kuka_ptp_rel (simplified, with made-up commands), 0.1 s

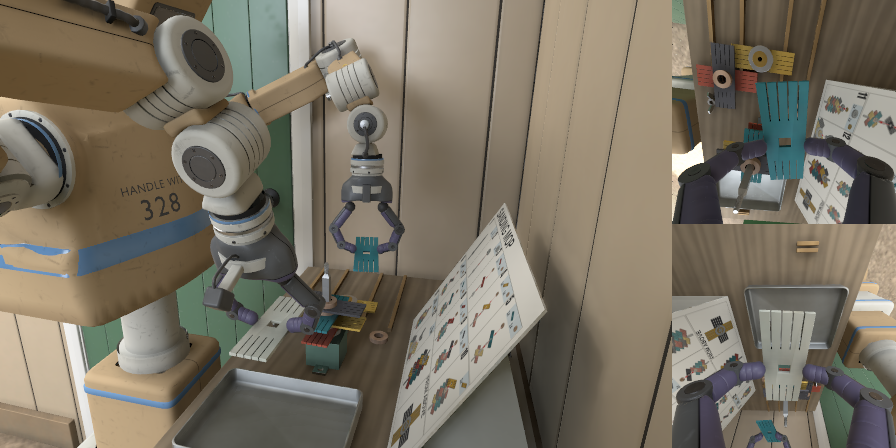R joints 130 45 -118 126 -54 24 -1, 332 -193 192, 2 34 -94, -100 6 0, 37, tips 0 -27 130, 0 27 130. L joints 120 18 -109 104 -69 23 7, 381 136 168, 2 -8 -100, 99 17 1, 37, tips 0 29 130, 0 -25 131. Torso joints 506. Base. Camera 522 -631 465, -24 93 -29, 97 25 0

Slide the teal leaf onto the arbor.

R: PTP_REL {A1 -0.08, A2 -0.01, A3 -0.04, A4 -0.02, A5 0.03, A6 -0.07, A7 -0.05}
R: GRIP(22.3)
L: PTP_REL {A1 0.83, A2 -1.18, A3 1.26, A4 1.18, A5 1.75, A6 0.36, A7 1.09}
L: GRIP(22.3)
